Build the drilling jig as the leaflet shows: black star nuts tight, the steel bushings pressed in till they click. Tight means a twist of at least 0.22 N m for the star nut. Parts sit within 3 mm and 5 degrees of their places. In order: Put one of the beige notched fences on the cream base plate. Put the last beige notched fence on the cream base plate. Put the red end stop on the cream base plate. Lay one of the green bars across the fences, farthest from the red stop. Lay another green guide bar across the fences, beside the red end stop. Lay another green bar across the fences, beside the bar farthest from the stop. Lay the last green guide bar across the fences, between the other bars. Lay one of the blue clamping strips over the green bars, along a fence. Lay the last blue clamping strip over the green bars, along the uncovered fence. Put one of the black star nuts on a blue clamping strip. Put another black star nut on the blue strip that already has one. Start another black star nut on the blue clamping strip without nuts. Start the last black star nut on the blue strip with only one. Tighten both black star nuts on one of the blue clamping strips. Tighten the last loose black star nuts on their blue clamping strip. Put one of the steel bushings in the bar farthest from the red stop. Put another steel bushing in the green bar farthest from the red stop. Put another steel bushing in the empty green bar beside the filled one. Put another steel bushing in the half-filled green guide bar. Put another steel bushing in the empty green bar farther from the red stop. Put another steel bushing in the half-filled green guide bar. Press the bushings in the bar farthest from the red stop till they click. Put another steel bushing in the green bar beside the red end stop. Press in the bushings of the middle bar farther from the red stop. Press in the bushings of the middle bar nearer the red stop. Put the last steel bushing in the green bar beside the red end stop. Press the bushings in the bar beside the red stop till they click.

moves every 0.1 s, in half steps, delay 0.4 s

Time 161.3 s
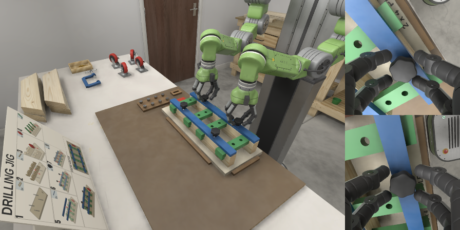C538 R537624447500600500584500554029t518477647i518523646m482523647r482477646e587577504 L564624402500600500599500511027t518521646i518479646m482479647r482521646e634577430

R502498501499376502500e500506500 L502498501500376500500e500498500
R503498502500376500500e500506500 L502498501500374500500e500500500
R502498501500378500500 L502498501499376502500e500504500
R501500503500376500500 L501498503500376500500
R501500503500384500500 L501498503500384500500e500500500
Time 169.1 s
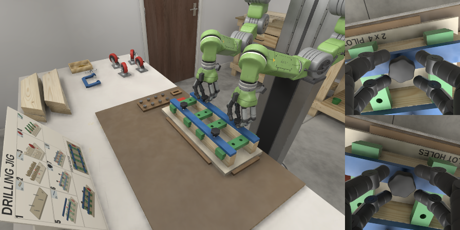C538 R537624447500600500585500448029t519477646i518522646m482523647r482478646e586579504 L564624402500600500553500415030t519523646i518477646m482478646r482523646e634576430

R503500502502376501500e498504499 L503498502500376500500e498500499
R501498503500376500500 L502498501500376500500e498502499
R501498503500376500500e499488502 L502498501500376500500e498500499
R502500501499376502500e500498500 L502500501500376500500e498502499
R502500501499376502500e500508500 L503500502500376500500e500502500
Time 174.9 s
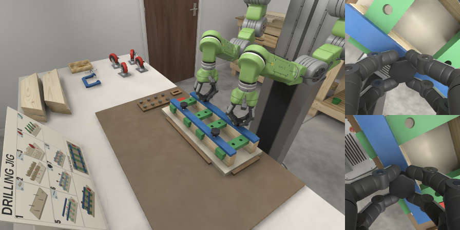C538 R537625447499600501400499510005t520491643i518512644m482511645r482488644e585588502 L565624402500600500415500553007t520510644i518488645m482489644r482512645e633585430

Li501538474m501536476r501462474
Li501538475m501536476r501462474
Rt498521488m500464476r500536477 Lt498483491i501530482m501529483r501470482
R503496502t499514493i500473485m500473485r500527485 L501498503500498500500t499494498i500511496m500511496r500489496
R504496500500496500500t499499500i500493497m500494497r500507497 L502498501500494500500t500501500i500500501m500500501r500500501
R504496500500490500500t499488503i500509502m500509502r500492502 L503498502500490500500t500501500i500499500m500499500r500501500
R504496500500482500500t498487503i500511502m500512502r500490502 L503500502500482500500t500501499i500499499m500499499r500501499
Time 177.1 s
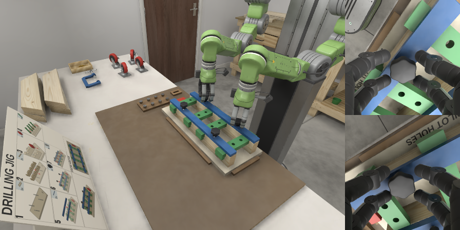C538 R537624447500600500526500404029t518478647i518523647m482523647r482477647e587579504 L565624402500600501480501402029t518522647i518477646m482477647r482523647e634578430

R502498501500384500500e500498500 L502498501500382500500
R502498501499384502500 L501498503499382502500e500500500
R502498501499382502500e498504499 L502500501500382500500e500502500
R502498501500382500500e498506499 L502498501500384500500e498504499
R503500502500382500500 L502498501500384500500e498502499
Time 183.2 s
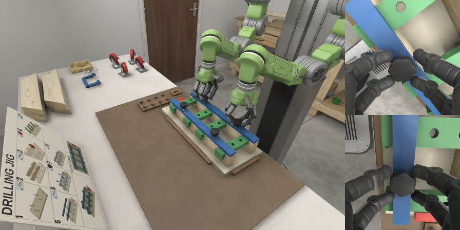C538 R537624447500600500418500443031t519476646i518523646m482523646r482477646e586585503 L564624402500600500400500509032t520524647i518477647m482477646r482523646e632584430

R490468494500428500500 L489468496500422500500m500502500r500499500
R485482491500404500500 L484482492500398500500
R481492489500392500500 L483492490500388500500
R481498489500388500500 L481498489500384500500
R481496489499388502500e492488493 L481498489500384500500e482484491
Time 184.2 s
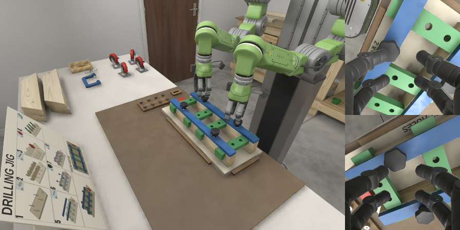C538 R531616443500600500531500405032t518476646i518524647m482524646r482475646e581574498 L558616398500600500468501405033t518524647i518476647m482475647r482524647e627571427

R481498489502386501500e489502491 L483498490500382500500e482486491
R483496490499388502500e490502489 L483496490499382502500e482490491
R483496490500388500500e491504492 L483496490499384502500e482488491
R483496490500388500500e489504491 L483498490500384500500e482482491
R481496489500386500500e489502491 L483496490500384500500e480484490
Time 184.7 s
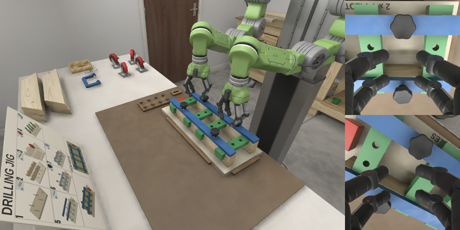C538 R526616440500600500597500476032t518476646i518524647m482524646r482475646e576573494 L553616395500600501567500426033t518524647i518476647m482475647r482524647e622568425

R481498489500386500500e489502491 L483498490500382500500e480488490
R480498490500388500500e489502491 L482498491499382502500e482484491
R482496491499388502500e490500489 L483496490499384502500e482484491
R483496490499386502500e494500494 L483496490499384502500e480488490
R483498490500388500500e489498491 L485496491500384500500e478486489
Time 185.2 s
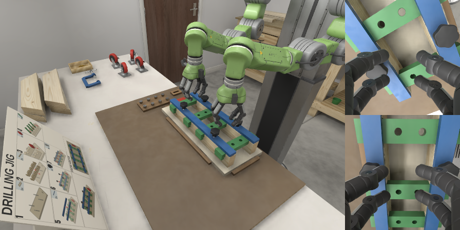C538 R521615437500600500571500570032t518476646i518524647m482524646r482475646e572573490 L548615392500600501598500522033t518524647i518476647m482475647r482524647e618564422

R483498490500388500500 L484496492500382500500e478490489
R481496489500386500500e491488492 L482498491500382500500e478496489
R483500490500390500500 L482502491499386502500e478500489
R486516492500404500500 L486514492497398501500e482504491
R488528493499424502500 L488526493497418501500e485514493
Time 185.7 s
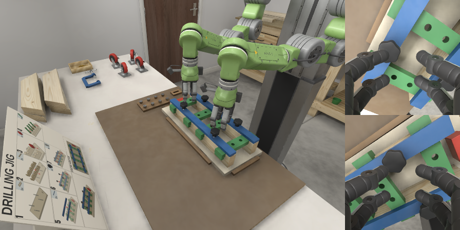C538 R516615434500600500478500598032t518476646i518524647m482524646r482475646e568571487 L543615389500600500529500596033t518524647i518476647m482475647r482524647e613560420

R497538498499458502500e497510498 L495538497500452500500e491524495
R500534500 L500536500
R502520501 L502520501
R502508504498500499500
L502498504499500502500
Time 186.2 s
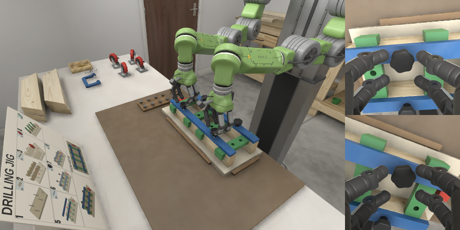C538 R512620431500600501417500556032t518476646i518524647m482524646r482475646e566570485 L539620386501600500452500588033t518524647i518476647m482475647r482524647e609563418

hold
hold
R502498501502504501500t500502500i500497500m500498500r500502500 L502500501500504500500t500497500i500503500m500504500r500496500
R502498501502508501500t500508500i500492500m500492500r500508500 L500500500500508500500t500491500i500509500m500509500r500491500
R502498501500510500500t500511500i500488500m500489500r500511500 L500498500500510500500t500493500i500506500m500507500r500494500
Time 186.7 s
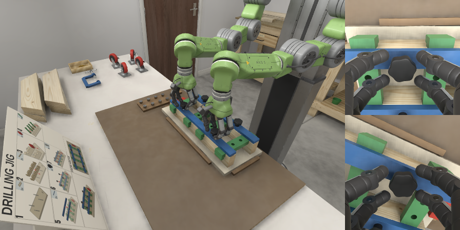C538 R512623431500600500417501556032t518476646i518524647m482524646r482475646e566571486 L539623387500600500451500587033t518524647i518476647m482475647r482524647e609564418

R501498503500516500500t500505500i500499500m500495500r500505500 L502498501500516500500t500491497i500513496m500513496r500487496
R501498503500538500500t500507497i500487495m500488496r500512496 L503498502500538500500t500498500i500502500m500503500r500497500
R503500502500564500500t500516492i500474487m500475488r500523488 L503498502500564500500t500497499i500504499m500505499r500495499
R503500502499590502500t500521489i500469483m500470483r500528484 L502498501500590500500t500485494i500521491m500521491r500480491
R503498502500610500500t500520490i500470483m500471484r500528485 L502498501500610500500t500474486i500537478m500536478r500464478
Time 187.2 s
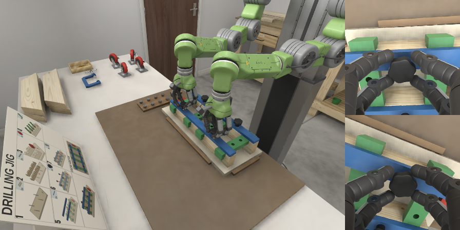C538 R511623431500600500422500562017t518484647i518517647m482517647r482484646e566571485 L538623386500600500458500591018t518516646i518483646m482483647r482516646e609565418

R503496502500618500500t499522488i500467480m500469482r500531482 L501498503500618500500t500471483i500541473m500540473r500460473
R502496501500620500500t499524486i500464477m500466479r500534479 L501496503502620501500i500539474r500462474
R502496501500620500500t499525485i500463475m500465477r500536477e496506495 L502496504502620501500t498474485i500538475m500537475e495524497
R502496501500620500500 L502496504500622500500t498476485r500463475
R503496502500620500500t499524486 L502496504500622500500t498476486i500537476m500536476r500464476
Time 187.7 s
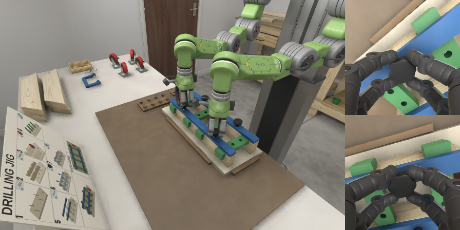C538 R511623431500600500491500600009t519488644i518512645m482512644r482487644e565575485 L539624386500600500537500593009t520511645i518487645m482488645r482512645e609568418

R502496501500620500500 L501496503500620500500
R502496501500620500500 L502496504500620500500t498477487i500537477m500535477r500464477
R503496502500620500500 L502496504500620500500
R502496504500620500500 L502496504500620500500
R502496504500620500500 L502496504500620500500
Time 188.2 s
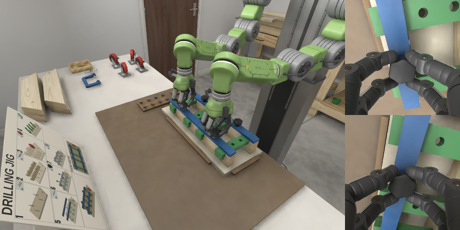C538 R512624431501600500584500555008t520488644i518512644m482512644r482488644e565578485 L538624386500600500599500510008t520510644i518487645m482489645r482512645e608573418

R502496504500620500500 L502496504500620500500t497478487i501536477m501535477r501465477
R502496504500620500500 L502496504500620500500
R502496504500622500500 L502496504500622500500
R503496502500622500500 L502496504500622500500
R503496502500620500500 L502496504500620500500
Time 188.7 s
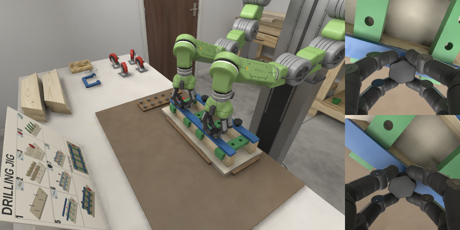C538 R511624431500600500588500452008t520488644i518512644m482511644r482488644e564583484 L538624386500600500556500417008t520510644i518487645m482488645r482512645e608577418

R503496502500620500500 L502496504500620500500t498476486i501537476m501536476r501464476
R503496502500620500500 L502496504500620500500
R503496502498620499500 L503496502499620502500i501537476m501536476r501464476
R503496502498620499500 L503496502499620502500i501537476m501536476r501464476
R503496502500620500500 L503496502500620500500i501537477m501536477r501464477
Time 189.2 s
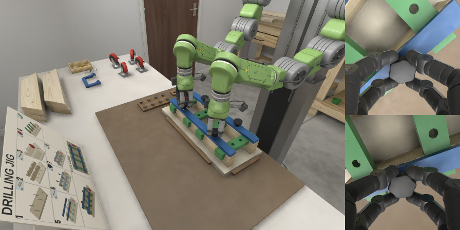C538 R511624431500600500499500400008t520488644i518512644m482511644r482488644e564586483 L538624386500600500453501412008t520511645i518487645m482488645r482512645e607581417

R503496502500620500500 L503496502500620500500i501537477m501535477r501464477
R503496502500616500500 L503496502500616500500t497477487i501537477m501535477r501464477
R503496502500596500500 L502496504500596500500i502537477m502535477r502465477
R503496502500574500500 L502496504500574500500i502536477m502535477r502465477
R503496502500562500500 L502496504499562502500i502536477m502535477r502465477
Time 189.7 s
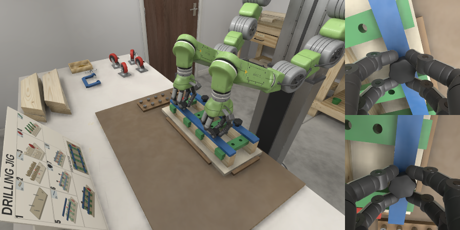C538 R511624431500600500411500454008t520488644i518512644m482511644r482488644e563588483 L538624386500600500400500500008t520511644i518487645m482488645r482512645e606584417

R503496502500556500500t498524486i501463475m501465477r501535477 L502496504500554500500i502536477m502535477r502465477
R503496502500534500500i501463475m501465477r501535477 L501496505500534500500i502537477m502535477r502465477
R503496502498512499500i501463475m501465477r501535477 Li502537477m502535477r502465477
Ri501463476m501465477r501535478 Li502537477m502535477r502465478
R503496502500500500500i501463476m501465477r501535478 Li502536477m502535477r502465478
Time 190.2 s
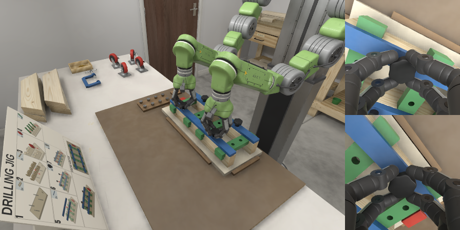C538 R511624431500600500402500522008t520489644i518512644m482511644r482488644e563589482 L538624386500600500423500563008t520511645i518487645m482488645r482512645e605587417

Ri501463475m501465477r501535477 Li502536477m502535477r502465478
Ri501463475m501465477r501535477 Li502536477m502535477r502465478
Rt499519490i501471483m501472484r501528484 Lt498483491i502529484m502528484r502473485
R503496502500494500500t500507497i500489496m500490496r500510496 L502496504500496500500t499494497i501511496m501510496r501490496
R503496502500492500500t500499500i500500501m500500501r500500501 L502496501500494500500t500501500i500500501m500499500r500501500
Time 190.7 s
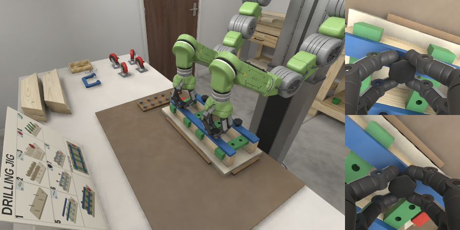C538 R511624431500600500404500528008t519488644i518512644m482512644r482488644e563589482 L538624386500600499427500568008t520511645i518487645m482488645r482511645e605589416

R503496502500488500500t500499500i500501500m500501500r500499500 L502496501500490500500t500501500i500499500
R503498502500482500500t499498499i500501499m500501499r500499499 L503496502500482500500t500501500i500499500m500499500r500501500
R503498502500460500500t499498500i500501499m500501499r500499499 L502498501500460500500t500502499i500499499m500499499r500502499
R503498502498436499500t499497500i500502499m500503499r500497499 L502498501500436500500t499506500i500495500m500495500r500506500
R503496502498408499500t500497501m500503500 L503498502500408500500t499508501i500493500m500493500r500508501
R503498502500388500500t500497500r500498500 L504498500500388500500t499507502i500492501m500493501r500508502
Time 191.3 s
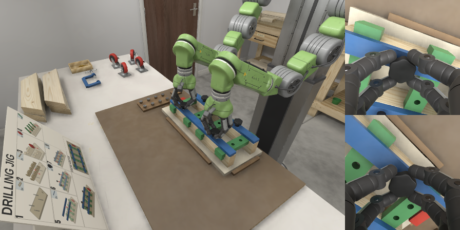C538 R511624431500600500402500521013t520486644i518515645m482514645r482485645e563588482 L538624386500600499422500563013t520513645i518484646m482485646r482514645e605588416

R502498501499376502500t500499500e498498499 L503498502500378500500i500496500r500504501e506472501
R502498501499376502500t500501500m500501500r500500501 L503498502499376502500i500499501m500499501
R503496502500376500500t500502500 L503498502499376502500
R502498504500376500500m500499500r500501500 L502498501500376500500
R501498503500376500500m500499500 L502498501500376500500i500501500
